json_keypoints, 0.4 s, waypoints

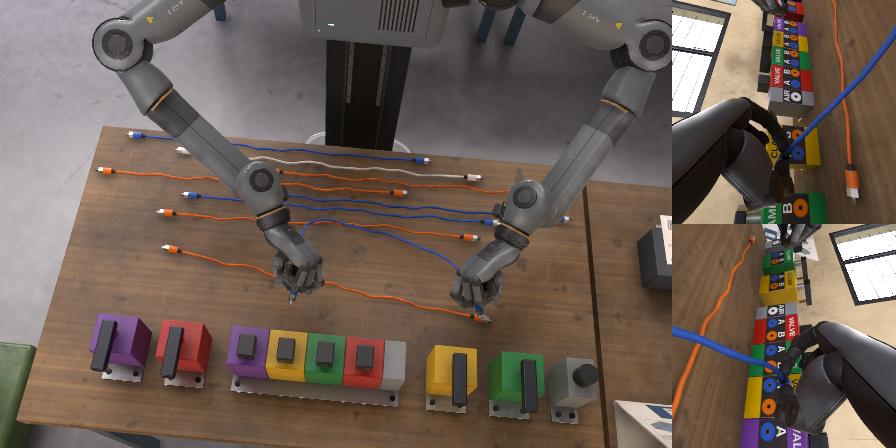R 605 -94 89, 68 -9 -73, 36 90 23, 1, tips 14 33 107, 25 56 109, 6 45 63, -13 42 57. L 599 253 91, 67 16 -72, -43 88 -21, 1, tips 15 -33 107, 25 -56 110, 6 -45 64, -14 -42 56. Base. Camera 992 -3 1234, -43 -2 -90, -10 99 2
{"right": {"points": [523.4, -82.7, 176.7, 601.1, -103.0, 87.0, 608.7, -84.2, 91.7], "thumb": [14.4, 33.3, 106.9], "index": [24.7, 56.1, 109.5], "middle": [5.6, 45.1, 63.2], "ring": [-13.5, 42.0, 56.8]}, "left": {"points": [517.9, 234.0, 177.2, 594.2, 262.0, 88.3, 603.2, 243.9, 92.7], "thumb": [15.4, -33.4, 107.0], "index": [24.8, -56.4, 109.7], "middle": [5.6, -44.8, 63.5], "ring": [-13.5, -42.4, 56.4]}, "base": [0.0, 0.0, 0.000]}

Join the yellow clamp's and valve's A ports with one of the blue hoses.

{"right": {"points": [553.4, -79.5, 176.5, 633.7, -81.1, 86.8, 636.8, -61.9, 91.5], "thumb": [20.1, 50.0, 98.1], "index": [23.7, 39.1, 97.4], "middle": [5.6, 44.9, 63.8], "ring": [-13.4, 42.6, 56.1]}, "left": {"points": [550.8, 234.5, 176.5, 631.3, 239.6, 87.1, 635.0, 220.0, 91.7], "thumb": [20.7, -50.1, 98.9], "index": [23.8, -39.3, 97.5], "middle": [5.6, -44.9, 63.4], "ring": [-13.4, -42.4, 56.3]}}
